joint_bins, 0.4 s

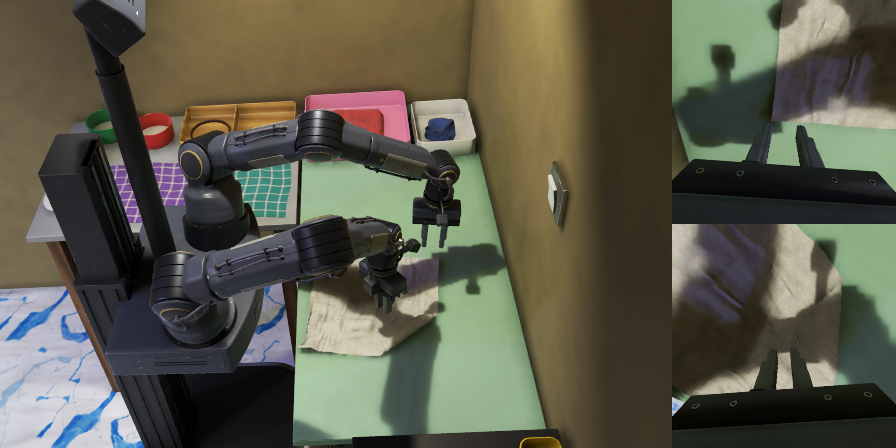R joints 1 59 27 98 -61 50 26, 457 -42 47, 1 1 -100, 64 -77 0, 16. L joints -32 74 -56 68 -140 -63 70, 585 136 72, -6 -3 -100, -100 8 5, 31. Torso joints 536. Base. Camera 435 -1176 1368, -5 73 -68, 100 1 -6

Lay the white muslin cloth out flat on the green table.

131 128 128 125 129 129 122 28 128 128 128 128 128 128 128 72 128 128 128 128
